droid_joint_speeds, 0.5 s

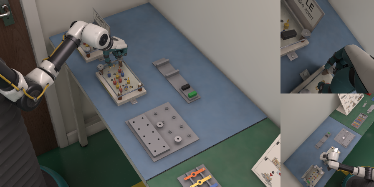R joints 15 1 91 0 -68 1, 529 -234 63, 0 0 -100, 100 -1 0, 19, tips 15 23 124, 16 71 126, 6 44 74, -10 40 66, -21 39 60. Torso joints 447. Base. Camera -387 -980 1145, 56 38 -74, 56 -83 -1

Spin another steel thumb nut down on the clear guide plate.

[0.02, 0.06, -0.02, 0.06, 0.00, 0.00, 0.77, 0.000, 0.000, 0.000, -0.001, -0.006, -0.002, 0.000, 0.000, 0.000, 0.000, 0.000, 0.000, 0.000, 0.000, 0.000, 0.000, 0.001, 0.000, 0.000]
